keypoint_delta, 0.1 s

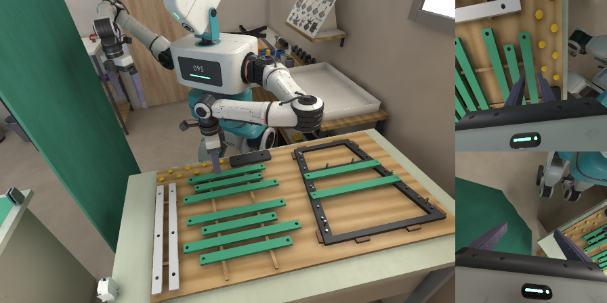R -447 458 956, 0 100 0, 84 0 -54, 128. L -106 654 703, 0 100 0, -17 0 98, 34. Base. Camera 724, -6 64 77, 100 10 0

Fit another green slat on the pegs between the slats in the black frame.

R500500500 L500507499499500499499500499 B500500500
